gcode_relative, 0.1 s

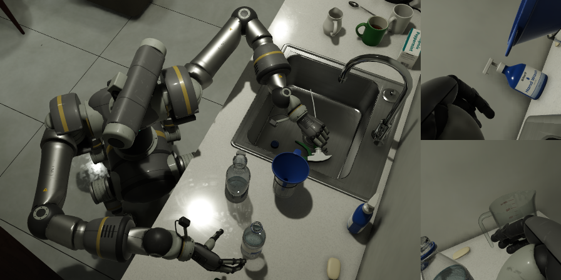R 750 163 1080, -23 85 -47, 96 26 0, 81, tips 13 -11 103, 18 89 104, 3 90 105, -10 90 102, -24 88 86. L 513 559 1010, 49 45 -75, -82 -4 -57, 24, tips 13 -14 104, 13 -65 105, 5 -37 62, -8 -34 56, -18 -33 50. Camera 1069 -4 2229, -49 16 -86, 32 95 0

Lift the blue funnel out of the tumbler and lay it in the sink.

T1 G91 G1 X0.0 Y0.1 Z0.0
T2 G91 G1 X-3.6 Y-9.9 Z9.9 A-2.6 B-2.9 C-4.2 S24.3
